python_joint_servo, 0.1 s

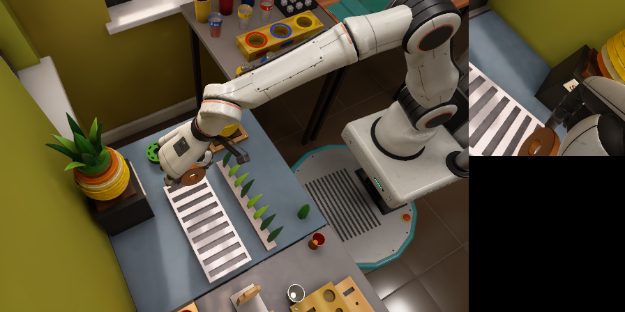R joints 10 25 92 -10 39 -29, 710 -105 116, -15 -16 -97, 98 9 -17, 45, tips 22 22 177, 21 112 178, 9 64 89, -14 60 80, -31 59 72. Torso joints 461. Base. Camera 793 313 982, -22 -43 -88, -92 39 4
arm.servo_j([0.171, 0.443, 1.614, -0.166, 0.685, -0.510])
arm.gripper.move(0.045)
arm.move_thumb(0.022, 0.022, 0.177)
arm.move_index(0.021, 0.112, 0.178)
arm.move_middle(0.009, 0.064, 0.089)
arm.move_ring(-0.014, 0.060, 0.080)
arm.move_little(-0.031, 0.059, 0.072)
torso.move(0.461)
base.move(0.000, 0.000, 0.000)

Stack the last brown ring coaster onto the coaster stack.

arm.servo_j([0.280, 0.417, 1.598, 0.086, 0.801, -0.764])
arm.gripper.move(0.030)
arm.move_thumb(0.022, 0.038, 0.175)
arm.move_index(0.023, 0.094, 0.176)
arm.move_ring(-0.015, 0.061, 0.079)
arm.move_little(-0.030, 0.059, 0.072)
